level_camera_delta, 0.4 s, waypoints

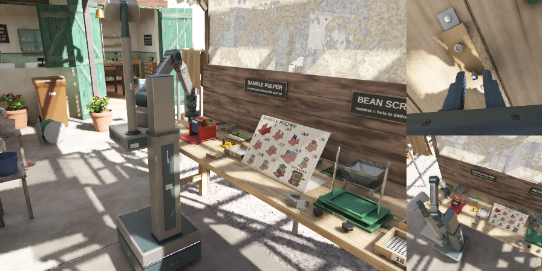R -86 615 2132, 0 100 1, 97 0 26, 22. Base. Camera 652, 0 31 95, 100 0 0

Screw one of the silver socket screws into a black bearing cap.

R500501500500500500478
